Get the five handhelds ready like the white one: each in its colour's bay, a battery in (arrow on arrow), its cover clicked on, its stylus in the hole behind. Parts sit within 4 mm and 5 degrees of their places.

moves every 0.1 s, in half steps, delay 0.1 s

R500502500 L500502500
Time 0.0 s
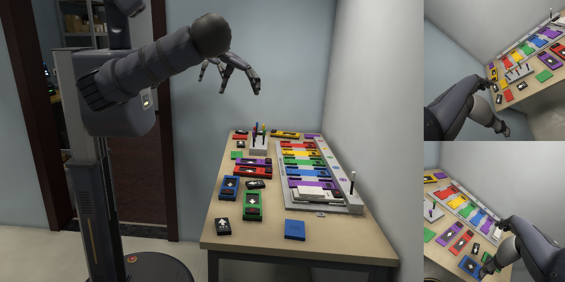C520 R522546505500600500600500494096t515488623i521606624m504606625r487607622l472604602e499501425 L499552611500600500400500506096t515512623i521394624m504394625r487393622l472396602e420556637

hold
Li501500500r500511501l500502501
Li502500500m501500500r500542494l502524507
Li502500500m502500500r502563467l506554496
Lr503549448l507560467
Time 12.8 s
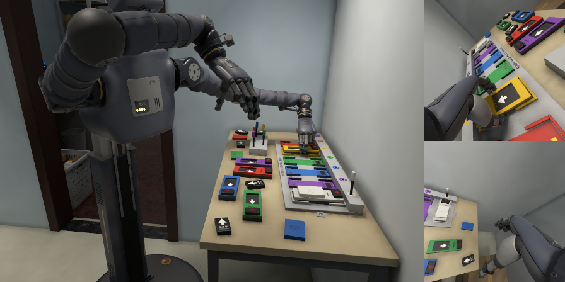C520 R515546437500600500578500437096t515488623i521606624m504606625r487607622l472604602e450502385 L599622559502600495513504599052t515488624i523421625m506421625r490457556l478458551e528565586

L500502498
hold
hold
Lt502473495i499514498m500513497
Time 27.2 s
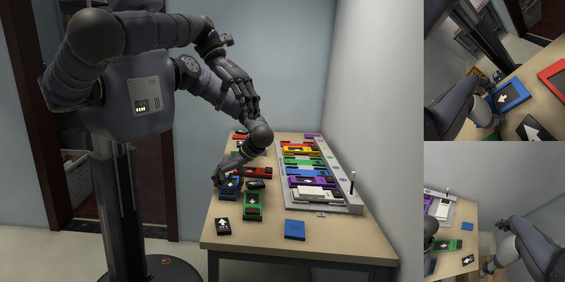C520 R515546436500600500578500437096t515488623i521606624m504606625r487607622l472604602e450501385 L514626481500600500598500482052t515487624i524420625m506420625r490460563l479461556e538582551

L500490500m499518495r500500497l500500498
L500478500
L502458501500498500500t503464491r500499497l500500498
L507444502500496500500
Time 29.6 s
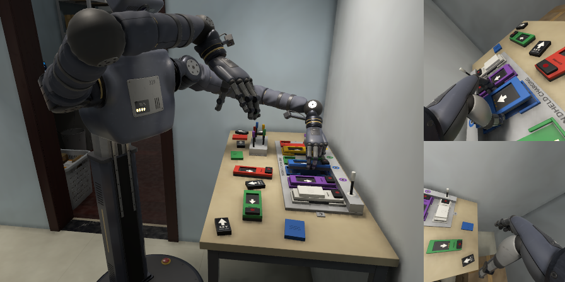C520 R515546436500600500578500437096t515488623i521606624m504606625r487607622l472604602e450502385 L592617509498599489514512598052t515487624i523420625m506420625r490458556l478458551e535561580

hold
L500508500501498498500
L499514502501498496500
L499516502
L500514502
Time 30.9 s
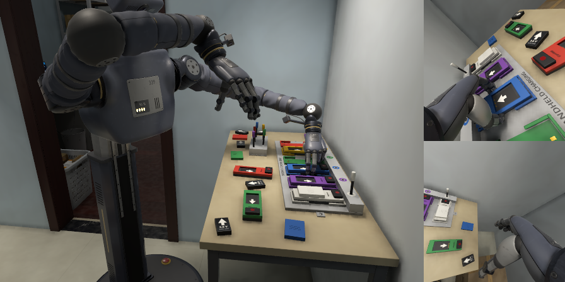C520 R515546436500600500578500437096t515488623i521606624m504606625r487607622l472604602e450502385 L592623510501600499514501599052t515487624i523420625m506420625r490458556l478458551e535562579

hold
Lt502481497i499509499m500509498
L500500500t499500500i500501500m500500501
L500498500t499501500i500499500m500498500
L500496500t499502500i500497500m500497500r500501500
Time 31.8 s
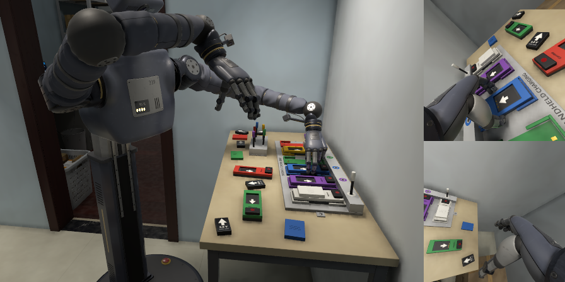C520 R515546437500600500578500437096t515488623i521606624m504606625r487607622l472604602e450502385 L592620510502600499514500599063t515493625i523414626m506414626r490458557l478458551e535561579

L479472480502516500500t500504500r500501506l500501503
L458490463500530500500l500499504
L436500439500546502500t500499500r500500504l501501504
L420502424500558502500r500500502
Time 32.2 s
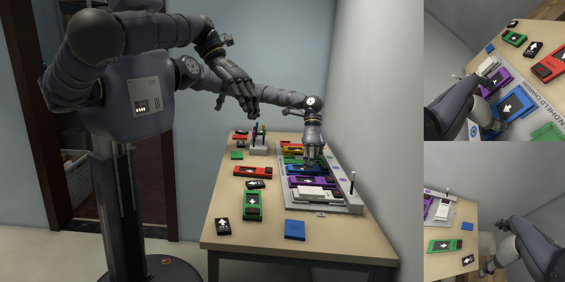C520 R515546437500600500578500437096t515488623i521606624m504606625r487607622l472604602e450502385 L587614505502600500526500597080t514501625i524406626m506406626r490460563l478460556e536560579

L410502415500566502500r500500502l501501502e523530441
L404502410500570502500l500500501
L402502408500572500500
L403502410500572500500
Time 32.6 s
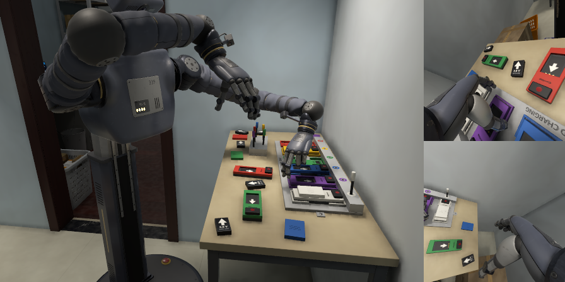C520 R515546437500600500578500437096t515488623i521606624m504606625r487607622l472604602e450501385 L568615487501600500568500573079t515500625i523406626m506406626r490460566l479461559e541567566

L403500410500570502500
L404500410500568502500
L409502413500566500500
L415502421502562500500e502508388
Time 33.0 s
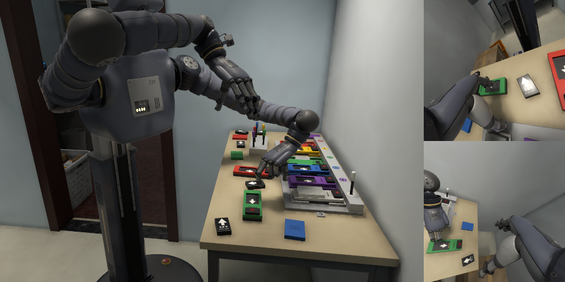C520 R515546437500600500578500437096t515488623i521606624m504606625r487607622l472604602e450501385 L546614467501600499596500527079t515500625i524406626m506406626r490460566l479461559e544574543

L434502440502548501500e502492413
L455504459500532502500e505484441
L476510479498516500500
L492516494498506500500
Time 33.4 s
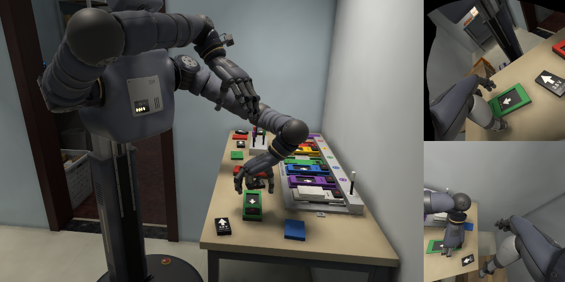C520 R515546436500600500578500437096t515488623i521606624m504606625r487607622l472604602e450502385 L531615453500600500599500489079t515500625i524406626m506406626r490460566l479461559e545574522

L498516500
L500512500
L500506500
hold
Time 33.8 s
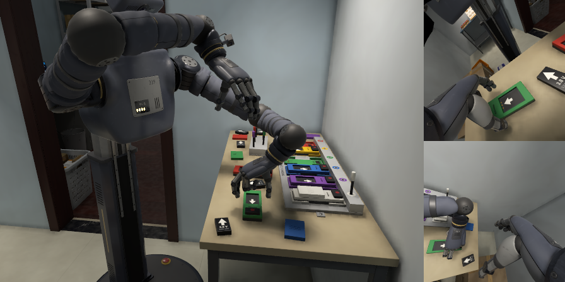C520 R515546437500600500578500437096t515488623i521606624m504606625r487607622l472604602e450501385 L531617452500600500599500487079t515500625i524406626m506406626r490460566l479461559e545574522

hold
hold
L500510502t500496500i500504500m500504500
L499520502
L499530502i500504500m500504500
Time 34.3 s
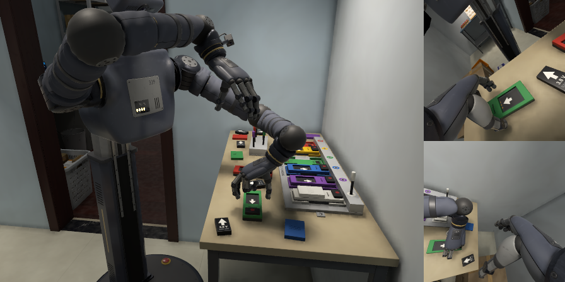C520 R515546436500600500578500437096t515488623i521606624m504606625r487607622l472604602e450501385 L531619453500600500599500488075t515498625i523409626m506408626r490460566l479461559e545575522

L499534502t500497500i500504500m500505500
L498532500t500497500i500504500
L500524500t500497500i500504500m500505500
L500512500t500497500i500504500m500505500
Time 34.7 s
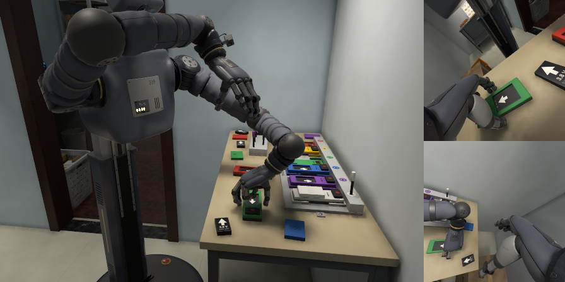C520 R515546436500600500578500437096t515488623i521606624m504606625r487607622l472604602e450501385 L530626453500600500599500488065t515494625i523414626m506415626r490460566l479461559e543577523

Lt500497500i500504500m500505500
L500502500t500497500i500504500m500506500
Lt500497500i500505500m500506500
Lt500497500i500505500m500500499
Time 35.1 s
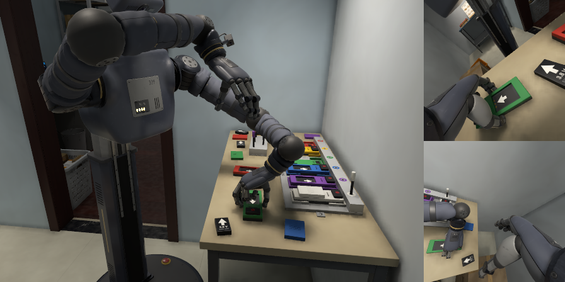C520 R515546436500600500578500437096t515488623i521606624m504606625r487607622l472604602e450501385 L530626453500600500599500488057t515491625i523419626m506420626r490460566l479461559e543578523

Lt500501500i500505500
Lt500494500i500503500m500505499
Lt501480498i499509499m500512498r500500498l500500498
Lt503467494i499514497m500516496r500500497l501500497
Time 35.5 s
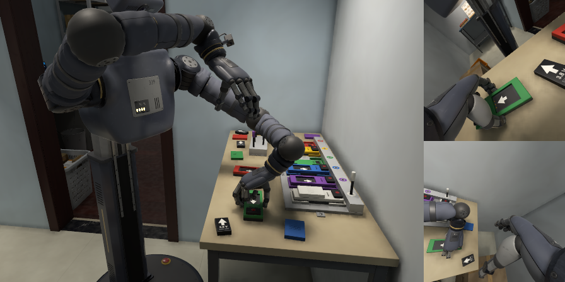C520 R515546436500600500578500437096t515488623i521606624m504606625r487607622l472604602e450501385 L530626453500600500599500488055t515491625i524422626m506422625r490460566l479461559e543578523

Lt503464492i499516496m500517495r500500497
Lt503463492i499518497m500519495r500500497l501499497
Li498518497r500500497
Lr500500497l500500498
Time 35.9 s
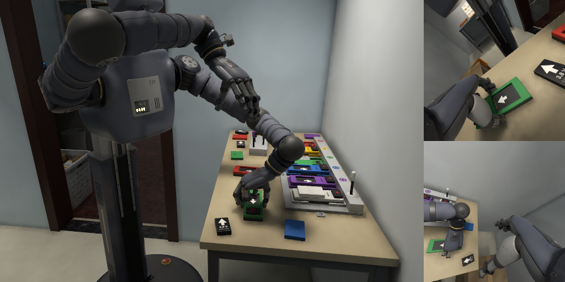C520 R515546436500600500578500437096t515488623i521606624m504606625r487607622l472604602e450501385 L530626453500600500599500488052t515489625i524422625m507422625r490460562l479460555e543578523

Lr500500497l500500498
hold
L500500500r500499497l500499498
L498490500
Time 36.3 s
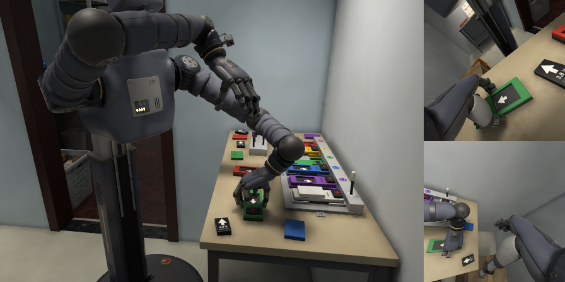C520 R515546436500600500578500437096t515488623i521606624m504606625r487607622l472604602e450501385 L530626453500600500599500488052t515490625i523423626m507423625r490460559l479460553e543578523

L500476500
L500456502502498500500m499519494r499499499l500499499
L504444507502496500500
L514456525500486500500
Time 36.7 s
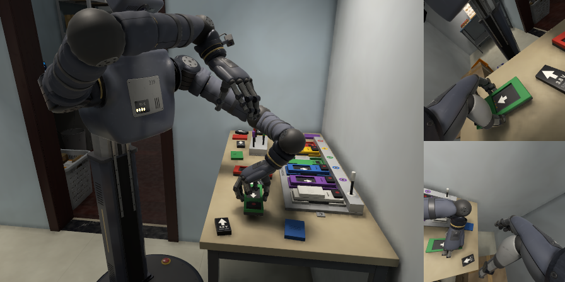C520 R515546436500600500578500437096t515488623i521606624m504606625r487607622l472604602e450501385 L530619453500600500599500489052t515490625i523423626m507423625r490458557l478459551e544576523

L524480548500476502500r500498499
L535496576499462504500
L546500596499450504500e497482632
L550500607499444504500e488468647
